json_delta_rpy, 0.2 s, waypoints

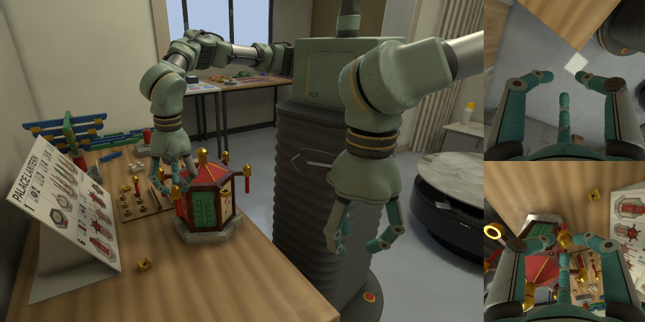R 610 -65 200, 0 -4 -100, 49 -87 4, 32, tips 0 -24 146, 21 12 146, -21 12 146. L 520 345 240, 0 0 -100, -58 -82 0, 40, tips 0 28 146, 24 -14 146, -24 -14 146. Base. Camera 866 497 532, -58 -70 -41, -76 65 -2

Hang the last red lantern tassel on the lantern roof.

{"right": {"position": {"x": 0.4, "y": -24.9, "z": 30.7}, "rotation": {"roll": 0.5, "pitch": -0.4, "yaw": -2.5}, "grip": 0.32, "thumb": {"thumb_x": 0.0, "thumb_y": -6.0, "thumb_z": 1.0}, "index": {"index_x": 5.8, "index_y": 3.0, "index_z": 0.1}, "middle": {"middle_x": -5.7, "middle_y": 3.3, "middle_z": 0.0}}, "left": {"position": {"x": -0.1, "y": 0.2, "z": 0.1}, "thumb": {"thumb_x": 0.0, "thumb_y": 0.1, "thumb_z": 0.0}, "index": {"index_x": 0.9, "index_y": -0.3, "index_z": 0.0}, "middle": {"middle_x": -0.1, "middle_y": -0.3, "middle_z": -0.2}}, "base": {"forward": 0.1, "left": 0.0, "turn_left": 0.0}}
